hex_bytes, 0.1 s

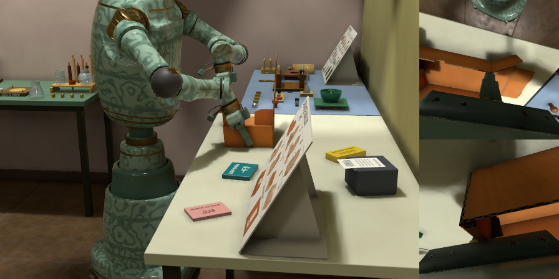R 126 587 1880, 46 89 -6, 14 0 99, 9. L 65 505 2128, 16 99 -3, 14 0 99, 0. Base. Camera 610, -1 29 96, 100 2 0

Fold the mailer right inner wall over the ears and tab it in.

7F17B9806808804802FFF88E8107F67F7895801FF6800800800
